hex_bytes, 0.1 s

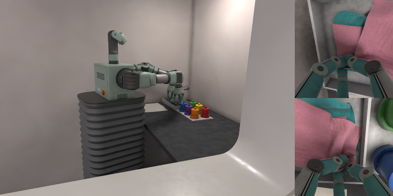R 279 465 1690, 12 99 10, -20 12 -97, 6, tips 0 -1 144, -13 8 141, -15 -3 139. L 232 471 1889, 0 96 29, 71 20 -68, 0, tips 0 8 148, 0 -2 147, -8 -8 148. Base. Camera 1396, 0 24 97, 100 -1 0

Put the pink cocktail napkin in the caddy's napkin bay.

800800800800800800E658008008008008008008008008008017FA803800800800C6B800800800800800800800800800800800800
